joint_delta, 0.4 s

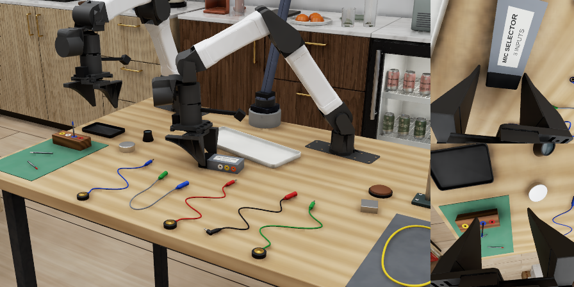R joints 4 22 78 74 85 -8, 410 -267 116, 8 10 -99, -21 98 8, 75. L joints 43 35 82 65 95 -31, 358 74 22, 4 9 -100, 96 27 6, 66. Camera 1394 962 597, -71 -60 -37, -64 77 -1

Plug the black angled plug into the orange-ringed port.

R573516496460475421500 L455488387538466526499
